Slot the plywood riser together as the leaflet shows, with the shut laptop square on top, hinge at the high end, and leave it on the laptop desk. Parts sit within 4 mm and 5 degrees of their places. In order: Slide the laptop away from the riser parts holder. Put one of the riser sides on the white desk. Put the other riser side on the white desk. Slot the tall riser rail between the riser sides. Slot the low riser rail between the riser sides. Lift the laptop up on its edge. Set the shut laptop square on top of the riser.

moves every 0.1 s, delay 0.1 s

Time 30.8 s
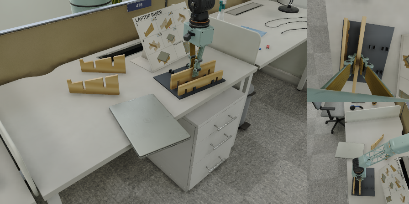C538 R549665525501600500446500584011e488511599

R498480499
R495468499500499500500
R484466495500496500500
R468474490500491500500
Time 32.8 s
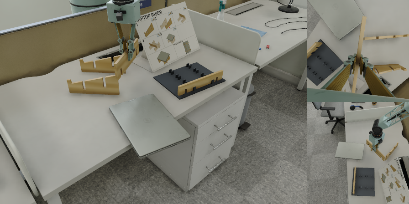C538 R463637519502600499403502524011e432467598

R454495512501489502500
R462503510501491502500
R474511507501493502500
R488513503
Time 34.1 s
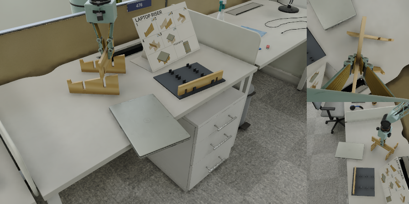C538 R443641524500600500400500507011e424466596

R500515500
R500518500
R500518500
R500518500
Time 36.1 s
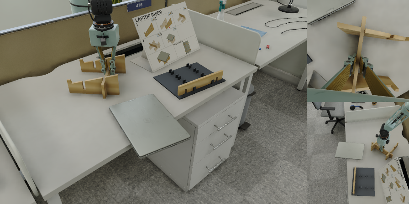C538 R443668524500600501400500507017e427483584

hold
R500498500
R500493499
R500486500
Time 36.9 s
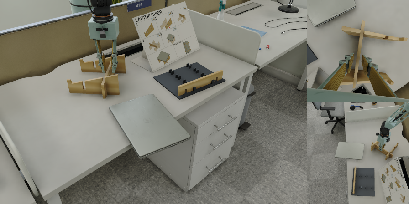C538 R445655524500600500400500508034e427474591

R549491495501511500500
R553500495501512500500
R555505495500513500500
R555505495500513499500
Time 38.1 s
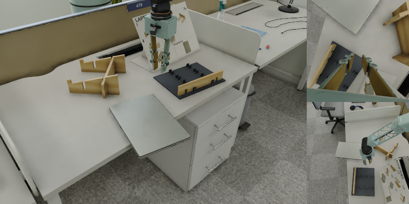C538 R512654517499600501419498559034e467495594

R554504495499512498500
R554505495499512499500
R555504495499512499500
R553505494499512498500
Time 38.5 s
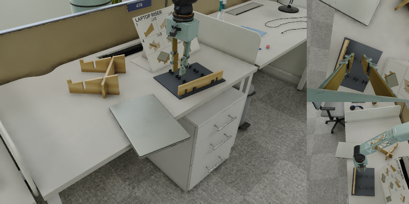C538 R535655515498600501431498573034e480508594

R548504495498511498500
R542504496498510498500
R531503497499507498500
R518502497499504498500
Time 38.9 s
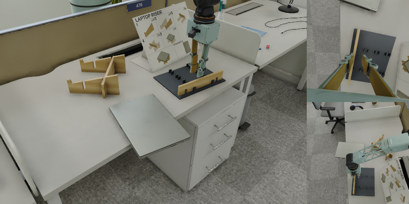C538 R554657513499600501444498583034e489521595

R508501499
hold
hold
hold
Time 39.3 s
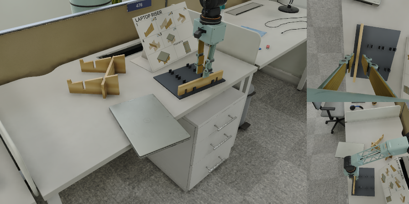C538 R558657513500600500446500584034e490522595

R500505499
R500513499
R499524499
R499529499
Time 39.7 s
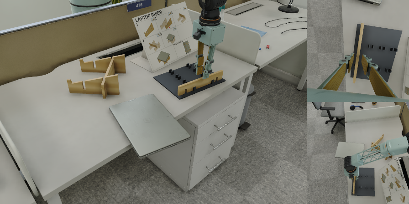C538 R557661513500600500446500584034e490525594

R500525499
R500518500499500499466
R500507500
R500502500
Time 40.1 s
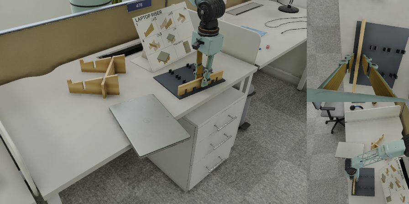C538 R557670512501600500446500584032e491530593

hold
hold
hold
R500498500
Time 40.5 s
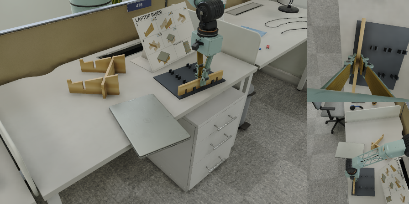C538 R557671512501600500446501584011e491529593

R500493500
R499485500500501500500
R495472501500503500500
R487464501501506501500
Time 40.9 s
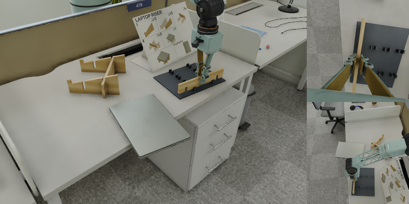C538 R556665512501600499447502585011e490524594

R470470502501513501500
R453484504501521501500
R444491505501525500500
R443490505502525500500
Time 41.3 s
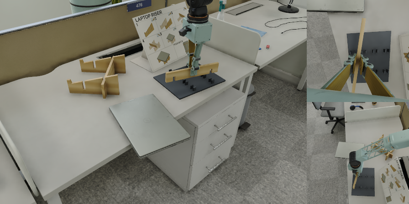C538 R539656514502600498472502596011e480506595

R443491505502525501500
R444492504502525502500
R444491504502525502500
R444491504502525502500
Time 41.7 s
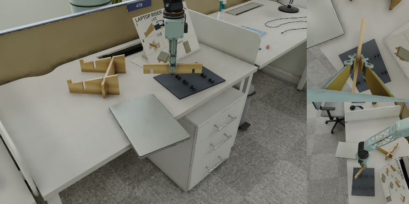C538 R515652516502600498510501599011e466492595

R444492505502525502500
R444492504501526502500
R444492504501526502500
R444491505501525502500
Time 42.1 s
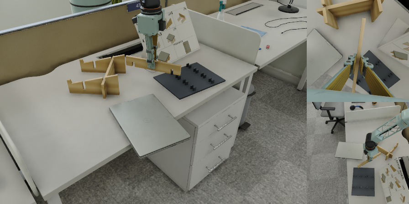C538 R491649519502600498547501588011e452481595

R443491504501525502500
R443492504502525502500
R444492504502525501500
R445492505501525501500
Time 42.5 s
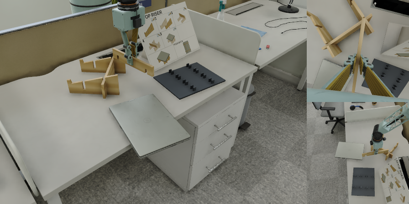C538 R467646521501600499576500565011e438473595

R444491505501525502500
R444492504501525502500
R444492504501525502500
R444492504501525501500
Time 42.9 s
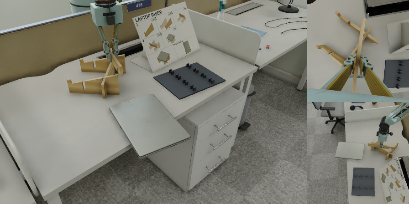C538 R443642523501600499595500532011e423466596

R444494504501525501500
R446499504501524502500
R459513503501518502500
R474526502501512502500
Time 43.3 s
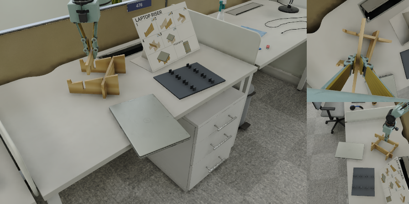C538 R421642525501600499600499499011e410463596

R487528500
R496520500
R500509499499500501500
hold
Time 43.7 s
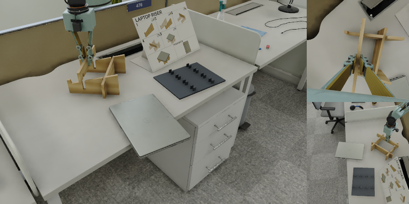C538 R418651526499600500600501493011e409469591

hold
hold
R500503501
R501506501
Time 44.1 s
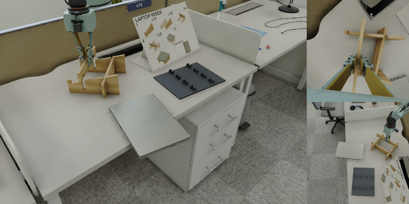C538 R418652526499600500600501493011e410469591

R501511501
R500514501
R500516500
R500517500
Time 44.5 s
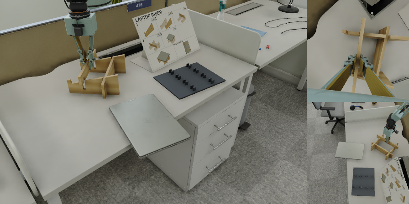C538 R418657526499600500600501493011e410473588

R500517500
R500516500
R500516500
R500517500
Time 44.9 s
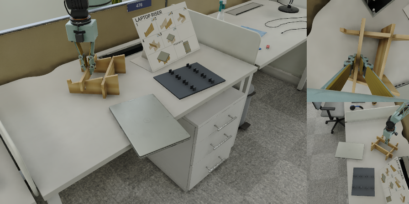C538 R418665526499600500600501493011e411478584

R500517500
R500515500
R500513500
R500509500
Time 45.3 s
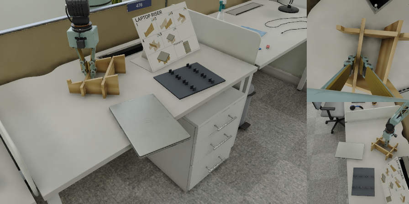C538 R418672526499600500600501493011e411483581

hold
hold
R500501500501500500523
hold
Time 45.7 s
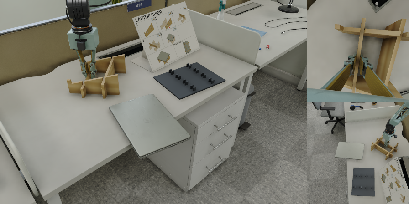C538 R418673526499600500600501493011e411484580

hold
hold
hold
hold
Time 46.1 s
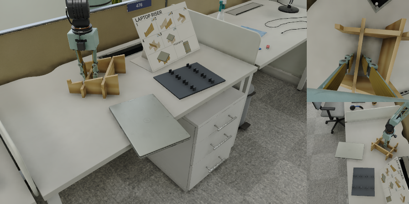C538 R418673526499600500600501493034e411484580

R500499500
R500494500
R500486500
R501474500
R503463499499499500500
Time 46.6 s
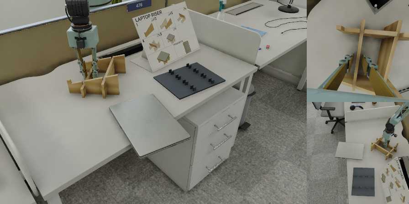C538 R419667526500600500600500493034e411479583

R511458494498498502500
R521459488497496505538
R534472481495494508500
R542485476494492510500
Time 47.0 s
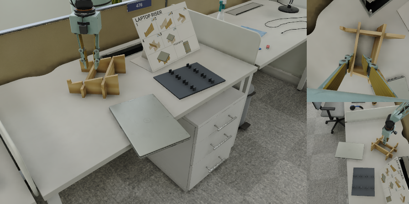C538 R427650521494600494600506499036e418469592

R547495474493491511500
R547498473491491512500
R547498474490491511500
R548500473490491511500
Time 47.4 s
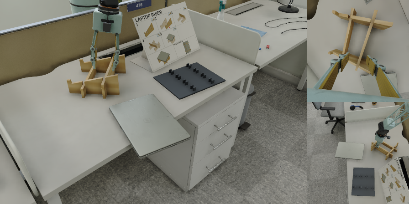C538 R449648509479596481596524511072e437475593

R547501473490491511500
R548502473490491511500
R547503473490491511500
R547504474490490511500
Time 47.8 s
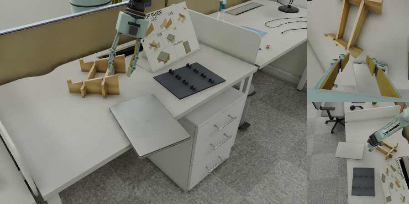C538 R466649499469590469590538519072e456485594

R548506473489490511500
R547507473489491511500
R548510473489490511500
R547511474489490511500
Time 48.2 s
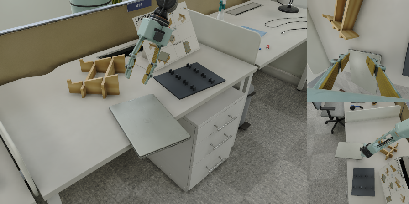C538 R486651487460580455580554525072e473500594

R547512474489490510500
R546513474489490510500
R546515474489490510500
R546515474489489510500
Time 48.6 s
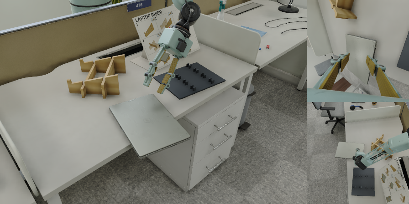C538 R508657475455566440566570528072e488520594

R545515474489489510500
R545515475489489510500
R541514477490490509500
R534512481490491508500
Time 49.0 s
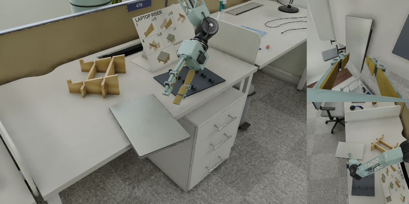C538 R526662465455553429552581527072e499544595

R523508486492493506500
R515506491494495503500
R507503496
hold
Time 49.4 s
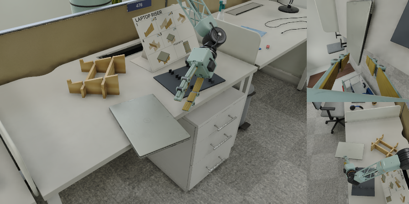C538 R531664461456547424548584525072e503556596

R500502500499498500500
hold
R499500499
R498502496
